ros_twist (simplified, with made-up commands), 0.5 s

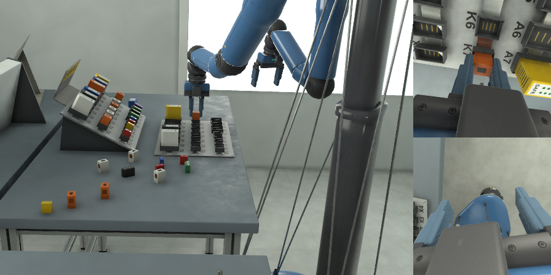R 362 -383 144, 18 -10 -98, -57 -82 -2, 94. L 526 -131 43, 0 0 -100, 83 55 0, 26. Base. Camera -439 1363 588, 49 -80 -34, -85 -53 4

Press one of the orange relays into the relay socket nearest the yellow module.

right_twist: {linear: {x: 0.000, y: 0.000, z: 0.000}, angular: {x: 0.00, y: 0.00, z: 0.00}}
right_gripper: {position: 0.094}
left_twist: {linear: {x: 0.000, y: 0.000, z: 0.018}, angular: {x: 0.00, y: 0.00, z: 0.00}}
left_gripper: {position: 0.039}
cmd_vel: {linear: {x: 0.000, y: 0.000}, angular: {z: 0.000}}
